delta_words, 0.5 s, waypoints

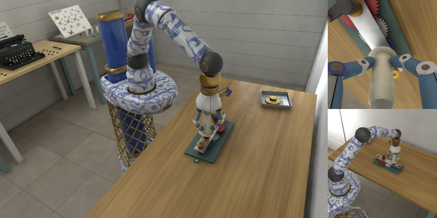R 116 552 672, -3 100 2, -1 2 -100, 29, tips 0 -22 145, 19 10 145, -21 12 146. Base. Camera 1504, -5 57 82, 100 8 0

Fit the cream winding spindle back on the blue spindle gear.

R up 1 open 16t500491500i508505501m492505500 B500500500
